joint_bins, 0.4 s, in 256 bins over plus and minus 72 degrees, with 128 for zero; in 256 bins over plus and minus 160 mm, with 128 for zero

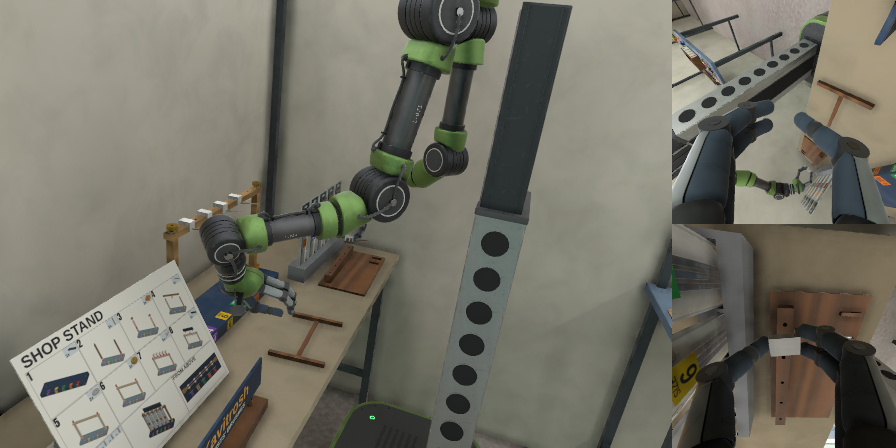R joints 35 -8 77 37 -46 112, 391 -385 89, -1 -4 -100, -98 -20 2, 28, tips 0 -22 145, 12 23 146, -12 23 146. L joints 47 6 78 19 -102 151, 279 404 216, -61 -51 -61, 74 -8 -66, 22, tips 0 20 145, 12 -19 147, -12 -19 146. Torso joints 823. Base. Camera -123 1290 794, 30 -88 -36, -93 -36 10

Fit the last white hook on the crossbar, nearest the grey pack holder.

126 121 148 130 106 96 28 128 128 128 128 128 128 128 128 128 128 128 128 128 128 128 44 128 128 128 128 128 128 128 128 128 128 128 128 128
